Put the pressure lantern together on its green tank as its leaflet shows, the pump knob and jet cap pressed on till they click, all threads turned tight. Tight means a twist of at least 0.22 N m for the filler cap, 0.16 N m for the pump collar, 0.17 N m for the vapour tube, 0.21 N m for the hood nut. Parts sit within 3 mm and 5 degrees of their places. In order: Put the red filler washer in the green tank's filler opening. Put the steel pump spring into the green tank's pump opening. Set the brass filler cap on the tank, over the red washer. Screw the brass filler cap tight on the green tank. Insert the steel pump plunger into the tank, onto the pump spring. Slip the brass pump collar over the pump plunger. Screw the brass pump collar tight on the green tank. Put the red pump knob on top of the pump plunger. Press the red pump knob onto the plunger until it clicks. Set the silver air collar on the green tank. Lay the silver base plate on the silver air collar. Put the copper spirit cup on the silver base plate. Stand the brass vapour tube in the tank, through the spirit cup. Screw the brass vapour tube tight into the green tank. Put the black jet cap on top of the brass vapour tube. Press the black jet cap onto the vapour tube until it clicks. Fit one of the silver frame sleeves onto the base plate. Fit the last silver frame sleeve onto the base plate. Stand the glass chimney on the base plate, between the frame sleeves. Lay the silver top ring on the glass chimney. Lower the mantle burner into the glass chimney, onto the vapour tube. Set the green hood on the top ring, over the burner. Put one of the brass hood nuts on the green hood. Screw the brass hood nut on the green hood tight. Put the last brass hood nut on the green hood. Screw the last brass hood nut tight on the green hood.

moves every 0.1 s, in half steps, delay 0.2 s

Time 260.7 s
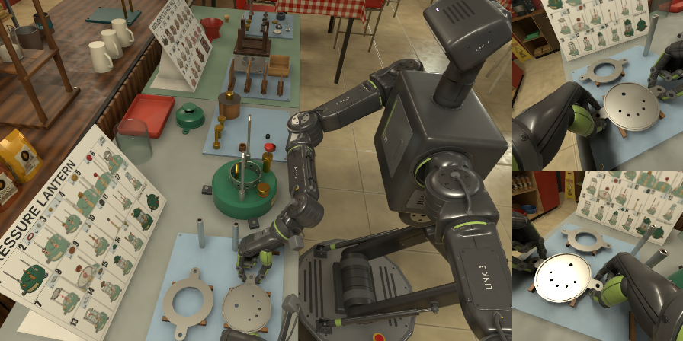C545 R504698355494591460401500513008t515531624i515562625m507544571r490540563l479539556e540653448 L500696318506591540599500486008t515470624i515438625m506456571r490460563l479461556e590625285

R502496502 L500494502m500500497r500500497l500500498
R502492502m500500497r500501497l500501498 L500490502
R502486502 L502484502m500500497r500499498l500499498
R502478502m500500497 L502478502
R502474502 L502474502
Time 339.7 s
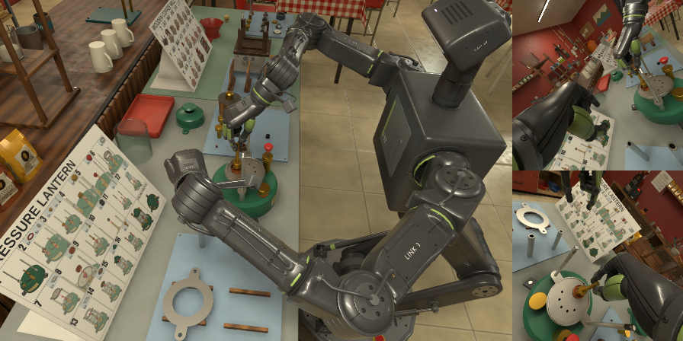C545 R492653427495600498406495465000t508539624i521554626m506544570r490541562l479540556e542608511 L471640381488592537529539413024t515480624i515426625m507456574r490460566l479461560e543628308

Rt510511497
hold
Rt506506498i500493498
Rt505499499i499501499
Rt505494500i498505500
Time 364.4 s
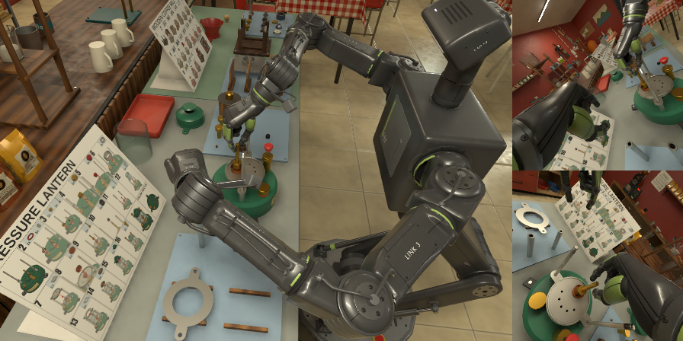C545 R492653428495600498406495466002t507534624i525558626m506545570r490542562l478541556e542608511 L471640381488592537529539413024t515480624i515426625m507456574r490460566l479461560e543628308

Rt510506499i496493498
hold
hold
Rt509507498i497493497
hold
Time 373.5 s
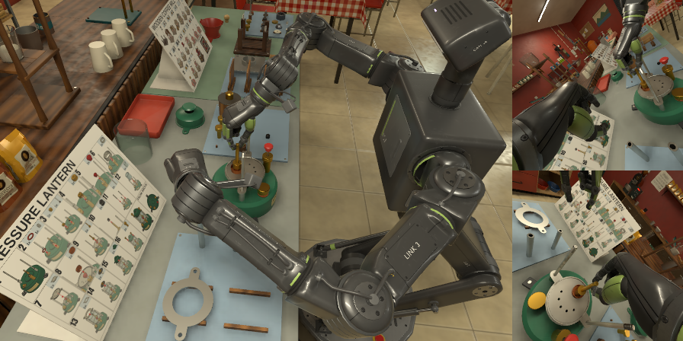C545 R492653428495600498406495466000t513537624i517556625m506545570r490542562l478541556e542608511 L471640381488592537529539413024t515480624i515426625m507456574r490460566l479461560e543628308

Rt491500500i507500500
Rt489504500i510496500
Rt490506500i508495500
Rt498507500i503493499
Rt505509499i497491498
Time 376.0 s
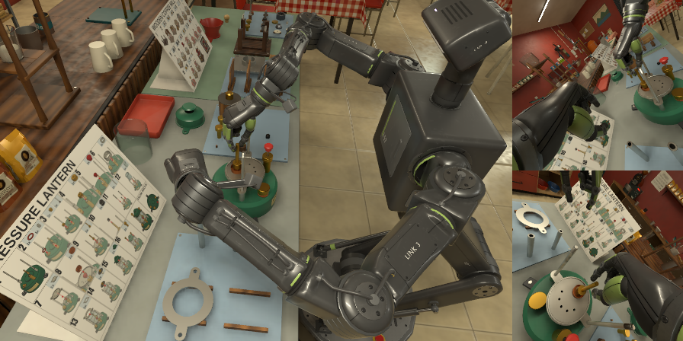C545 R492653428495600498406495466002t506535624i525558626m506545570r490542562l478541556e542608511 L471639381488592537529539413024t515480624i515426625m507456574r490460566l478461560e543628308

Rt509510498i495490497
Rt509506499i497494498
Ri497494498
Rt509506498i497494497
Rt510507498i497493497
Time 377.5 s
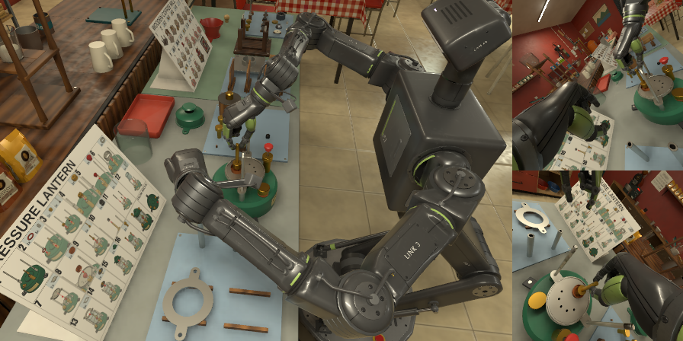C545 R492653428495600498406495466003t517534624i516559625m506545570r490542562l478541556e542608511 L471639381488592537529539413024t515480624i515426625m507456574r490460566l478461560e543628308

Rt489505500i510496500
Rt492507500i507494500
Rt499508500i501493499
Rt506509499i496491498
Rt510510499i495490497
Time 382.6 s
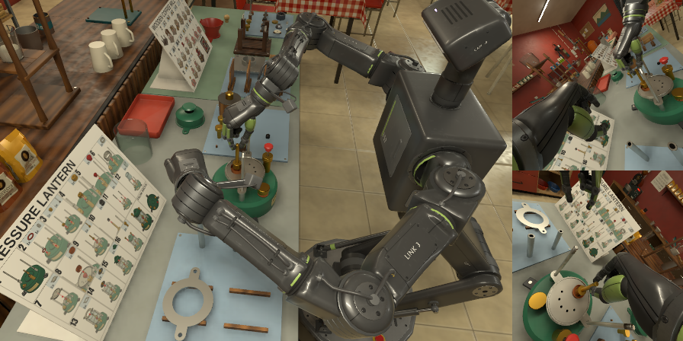C545 R492653428495600498406495466000t515536625i516558626m506543574r490540566l479539559e542608511 L471639381488592537529539413024t515480624i515426625m507456574r490460566l479461560e544628308

hold
Rm500500497r500500497l501501497
Rm500500497r500500497l501501497
Rm500500497
Rm500500497r500500497l500500498
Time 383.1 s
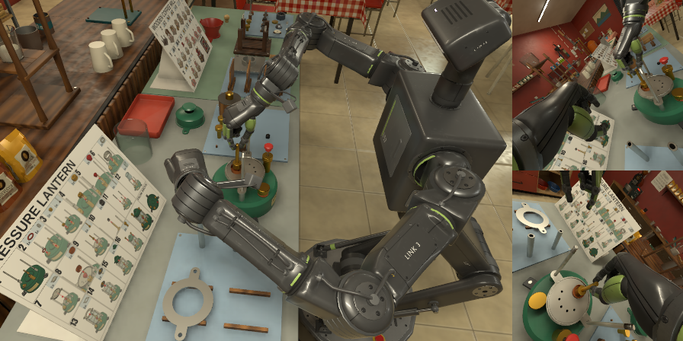C545 R492653428495600498406495466000t515537624i516557626m507543571r490540562l479539556e542608511 L471640381488592537529539413024t515480624i515426625m507456574r490460566l479461560e543628308

hold
Rm500500497r500501497l500500498
hold
Rm500500497l500501499
hold
Rm500501498r500501499l500501499
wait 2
Rt501509497i501491497m500500501r500500501l500500501
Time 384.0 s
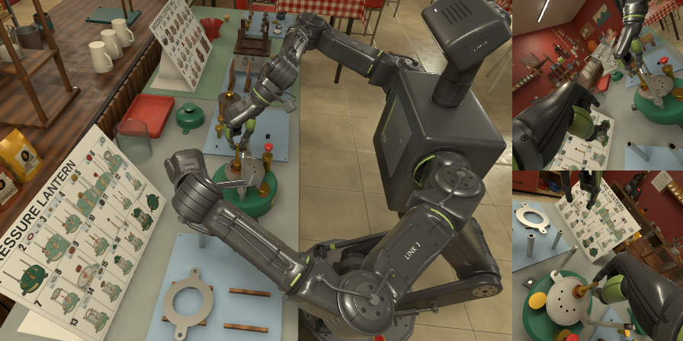C545 R492653428495600498406495466000t515537624i516557626m507545563r490541557l478541551e542608511 L471640381488592537529539413024t515480624i515426625m507456574r490460566l479461560e543628308

Rt500499500i500501500m500499502r500499502
Rt500495500i501505500m500499503r500499503l500499502
Rt497496500i504504500m500500503l501499502
Rt493499500i507501500r500500502l501499502
Rt490504500i508497500m500500502r500500502
Rt492506500i507495500l500500501
Rt498507500i503494500m500500502l500500501
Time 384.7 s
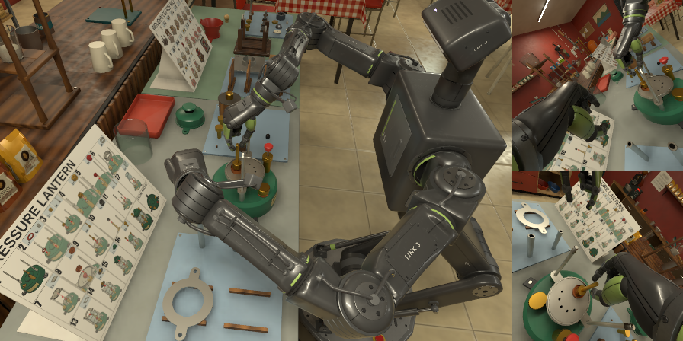C545 R492653428495600498406495465004t510533624i522561626m507544567r490540560l479540554e542608511 L471639381488592537529539413024t515480624i515426625m507456574r490460566l479461560e544628308

Rt505508499i498491498r500500501l500500501
Rt509510498i495489497l500500501
Rt510506499i495493498r500500501
Rm500500501
Rr500500501
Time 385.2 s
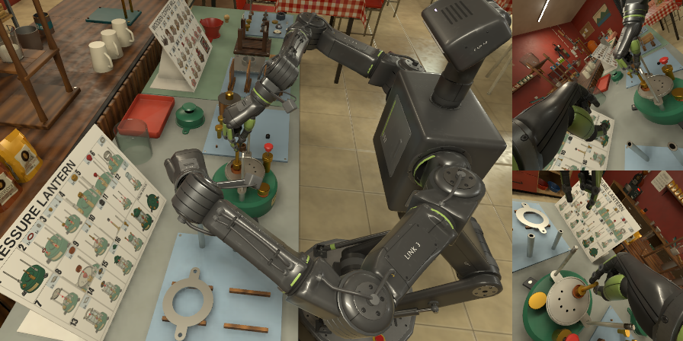C545 R492653428495600498406495466000t507541624i524552625m507544569r490540562l478540555e542608511 L471640381488592537529539413024t515480624i515426625m507456574r490460566l479461560e543628308

Rt509506498i497493497
Rt510507498l501500501
Rt510508497i497492496
hold
Rt510510496i498491496
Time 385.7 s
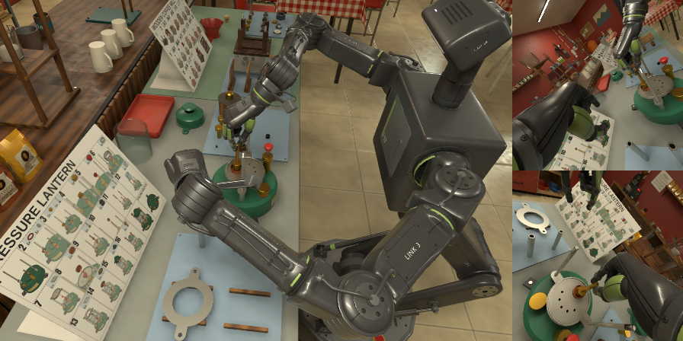C545 R492653427495600498406495465000t508539624i520554626m507544570r490540563l479540556e542608511 L471640381488592537529539413024t515480624i515426625m507456574r490460566l479461560e544628308

hold
Rt506499500i499501500
Rt504496500i499503500
Rt503495500i499505500
Rt500496500i501503500
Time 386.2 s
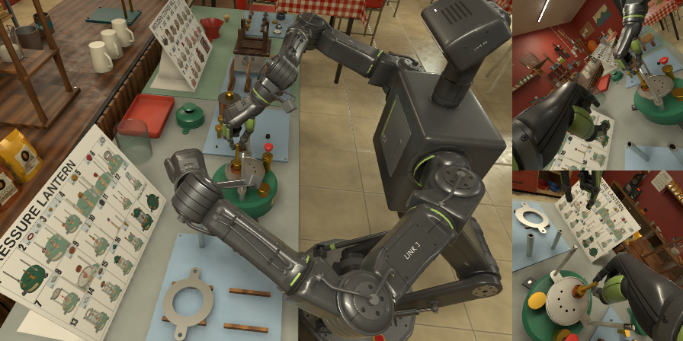C545 R492653428495600498406495466000t513537624i516557626m507544570r491540563l479540557e542608511 L471640381488592537529539413024t515480624i515426625m507456574r490460566l479461560e543628308

Rt495499500i505501500
Rt491503500i509498500
Rt490505500i509495500
Rt494506500i505494500
Rt502508500i500493499
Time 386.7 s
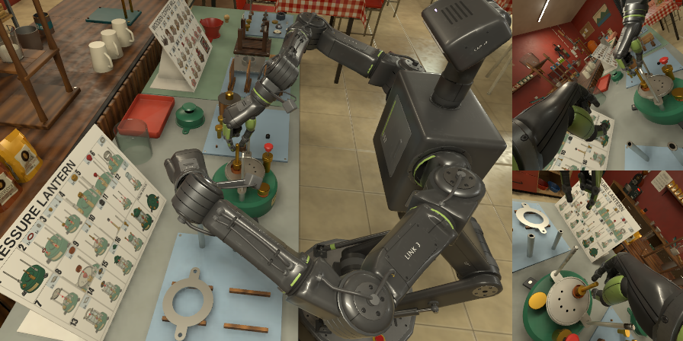C545 R492653428495600498406495466003t508534624i523560626m507544570r491540563l479540557e542608511 L471640381488592537529539413024t515480624i515426625m507456574r490460566l479461560e544628308

Rt508510499i496490497
Rt509510498i495490496
Rt509505499i496494498
Rt509505499
hold
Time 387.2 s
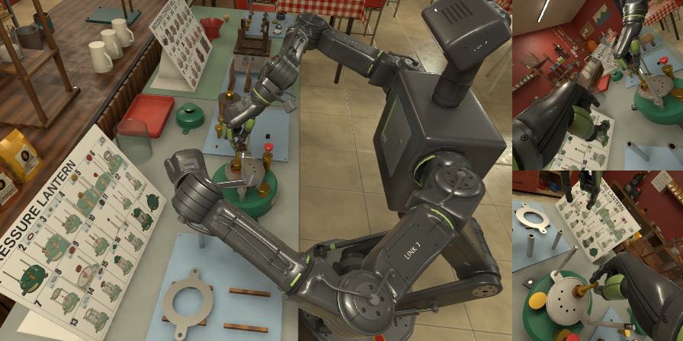C545 R492653428495600498406495465000t507542624i523553625m507544570r491540563l479540557e542608511 L471640381488592537529539413024t515480624i515426625m507456574r490460566l479461560e544628308

Rt510507498i498493497
Rt510508497i497492496
Rt510508497
Rt510509497i497491497
hold
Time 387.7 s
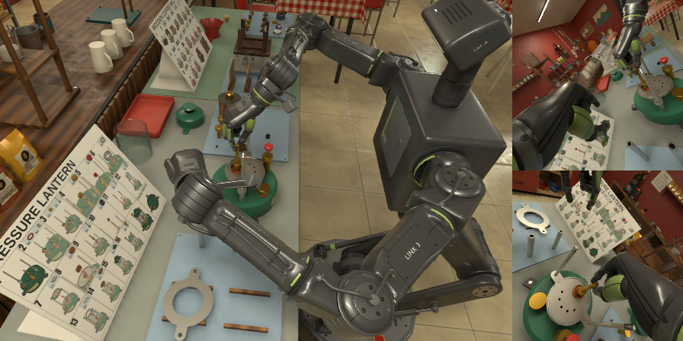C545 R492653427495600498406495465000t509539624i520555626m507544570r491540563l479540557e542608511 L471640381488592537529539413024t515480624i515426625m507456574r490460566l479461560e544628308

Rt509511496
Rt505508497i501492497
Rt504500499i501499499
Rt503495500i499505499
Rt503495500
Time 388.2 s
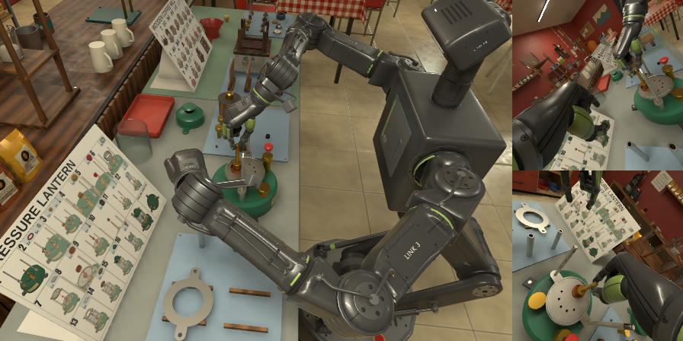C545 R492653428495600498406495466000t512537624i516557626m507544570r491540563l479540557e542608511 L471640381488592537529539413024t515480624i515426625m507456574r490460566l479461560e543628308

Ri499504500
Rt500498500i501502500
hold
Ri499500500
Ri499500500m500500502r500500501
Rm499499504r500500502l500500502
hold
Rt500504500i501496500r500500502l500499502
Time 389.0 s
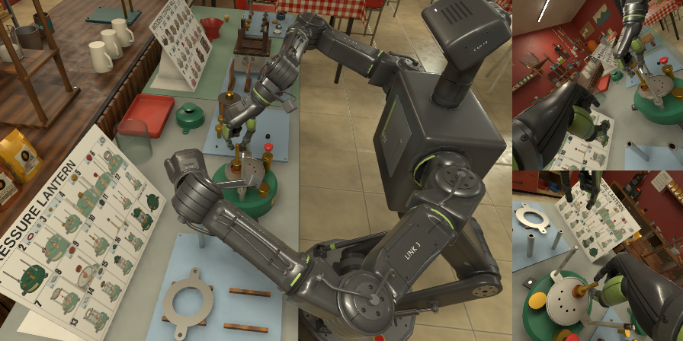C545 R492653428495600498406495466006t515532624i515562625m507544571r491540563l479540557e542608511 L471640381488592537529539413024t515480624i515426625m507456574r490460566l479461560e543628308

hold
Ri500495500
Rt500503500i500495500
Rt500503500i499500500
Rt500501500i501497499
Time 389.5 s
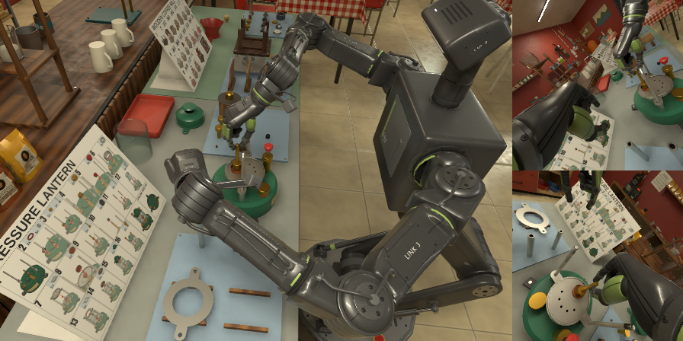C545 R492653428495600498406495466001t515535624i516558626m506543574r491540566l479539559e542608511 L471640381488592537529539413024t515480624i515426625m507456574r490460566l479461560e543628308

Rt500505498i501493497m500500498r499500499l500501499
Rt501509497i502489496m501500497r500500497l501500497
Rm501500497r500500497l501500497
Rm500500497r500500497l501500497
Rm500500497r500500497l500500498
Rm500500497r500500497l500500498
Rm500500497r500500497l500500498
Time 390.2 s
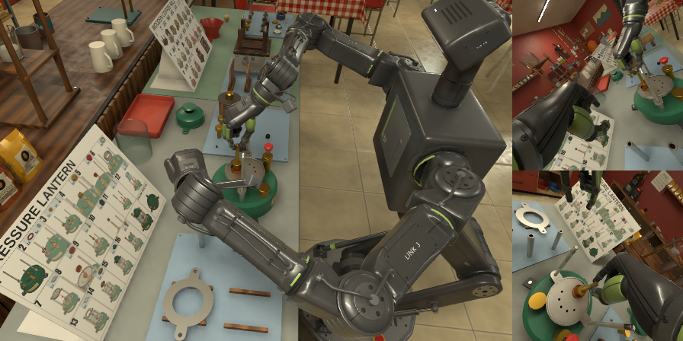C545 R492653428495600498406495466000t515536624i516557625m507543571r490540563l479539556e542608511 L471640381488592537529539413024t515480624i515426625m507456574r490460566l479461560e544628308

hold
Rm500500497r500501497l500501498
hold
Rm500500497
Rr499501499l500501499
hold
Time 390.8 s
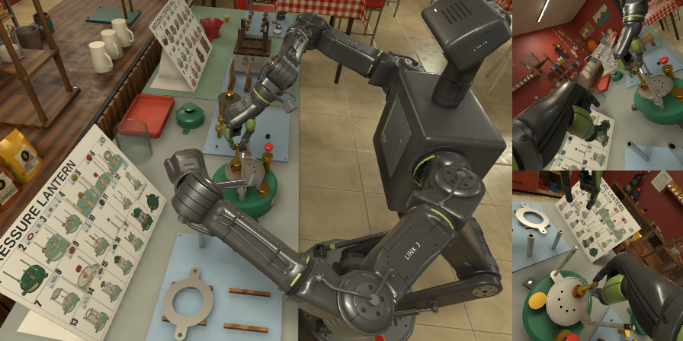C545 R492653428495600498406495466000t515537624i516557625m507544565r491541557l479540552e542608511 L471640381488592537529539413024t515480624i515426625m507456574r490460566l479461560e543628308

Rm500501499r499501499l500501499
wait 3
Rt501507498i501493498m500500501r500500501l500500501
Rt500497500i500503500m500500502r500499502
Rt499495500i501505500m500500503l500499502
Rt496496500i504503500r500500502l501499502
Rt492500500i507500500m500500502r500500502
Rt491504500i509496500m500500502r500500502l501500502
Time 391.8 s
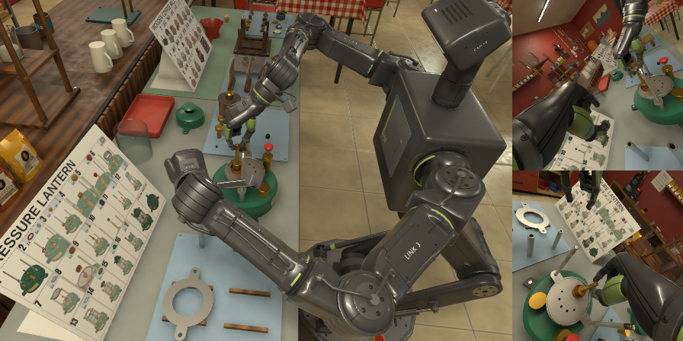C545 R492653428495600498406495466004t515533624i517560625m507545566r490541558l478541553e542608511 L471639381488592537529539413024t515480624i515426625m507456574r490460566l479461560e544628308

Rt493506500i506495500r500500502
Rt499507500i501494499m500500502
Rt505509499i496491498
Rt509510498i495489497r500500501l500500501
Rt510506499i497493498
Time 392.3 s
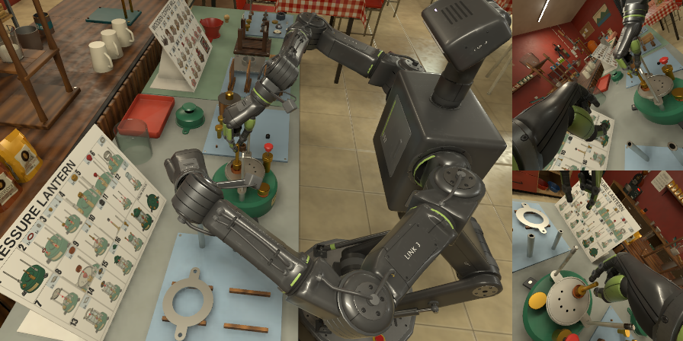C545 R492653428495600498406495466000t506539624i525554625m507545569r490541561l479540555e542608511 L471640381488592537529539413024t515480624i515426625m507456574r490460566l479461560e544628308

Ri497494498
Rt509506498i497494497m500500501
Rt509507498i497493497
Rt510508497
Ri497492496
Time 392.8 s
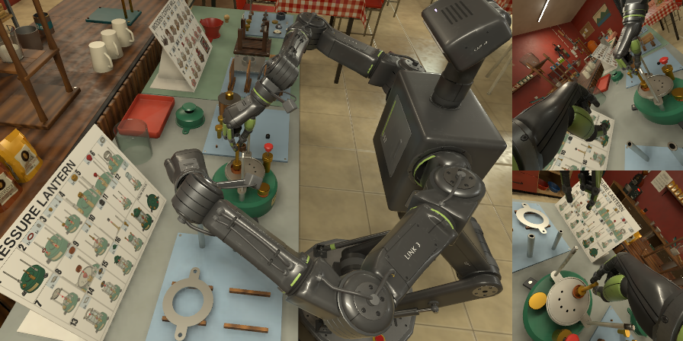C545 R492653428495600498406495465000t508539624i522554625m507545570r490541562l478540556e542608511 L471640381488592537529539413024t515480624i515426625m507456574r490460566l479461560e543628308

Rt510509497i497491496
hold
Rt510510496r500499501
Rt506498500i499501500
Rt505495500i499504500
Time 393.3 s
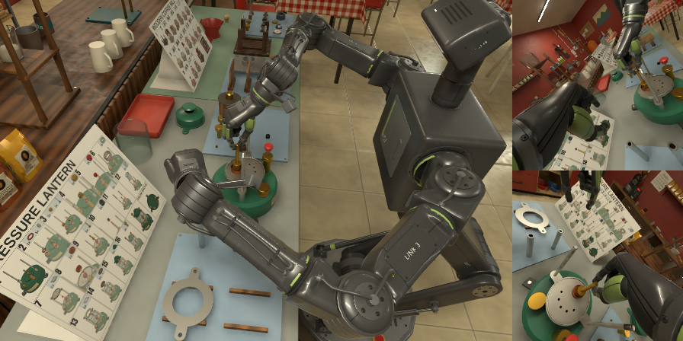C545 R492653428495600498406495466000t511538624i517556625m507545570r490541562l478540556e542608511 L471640381488592537529539413024t515480624i515426625m507456574r490460566l479461560e543628308

Rt504494501i499505500
Rt499497500i502503500
Rt494499500i506501500
Rt490503500i509497500
Rt491505500i509495500
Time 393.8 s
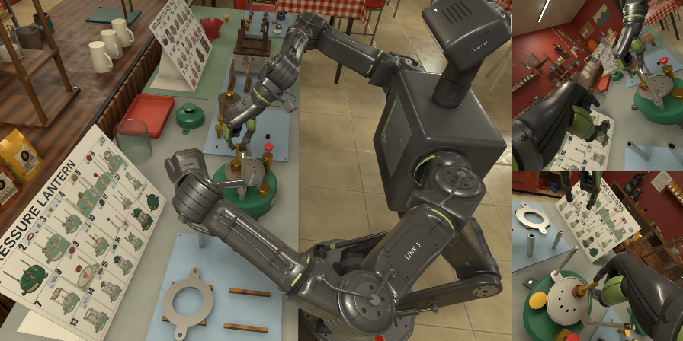C545 R492653428495600498406495465005t514533624i517561625m507545570r490540563l478540556e542608511 L471639381488592537529539413024t515480624i515426625m507456574r490460566l479461560e544628308

Rt496506500i504494500
Rt503508499i499492498
Rt508510498i495489497
Rt508510498i495490497
Rt509506499i497494498
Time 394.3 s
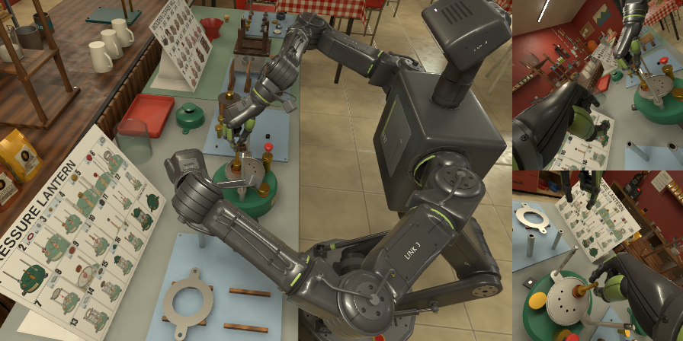C545 R492653428495600498406495466000t507540624i525553625m507545570r490540563l478540556e542608511 L471640381488592537529539413024t515480624i515426625m507456574r490460566l479461560e543628308

hold
Rt509507498i497494497
Rt510507498
Rt510508497i497493496
Ri497492496
Rt510509496
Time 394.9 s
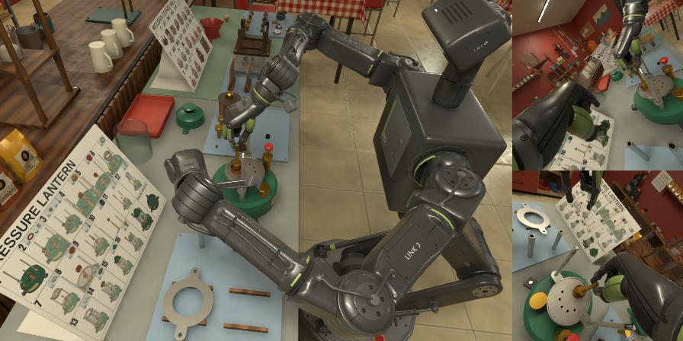C545 R492653427495600498406495465000t509539624i521554625m507545570r490540563l478540556e542608511 L471640381488592537529539413024t515480624i515426625m507456574r490460566l479461560e543628308

hold
Rt510510497i500490497
Rt507506499i500494498
Rt505498500i499501499
Rt504494501i499505500
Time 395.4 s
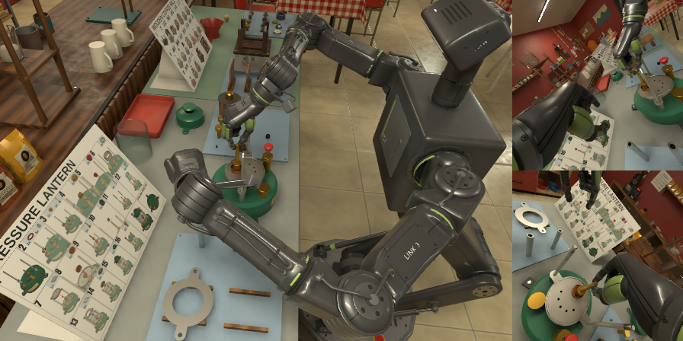C545 R492653428495600498406495466000t512538623i517556625m507545570r490540563l478540556e542608511 L471640381488592537529539413024t515480624i515426625m507456574r490460566l479461560e543628308

hold
Rt501497500
hold
Rt499499500i501501500
Rt500500501i500501500
Rt499500500m500500502r500500501l500500501
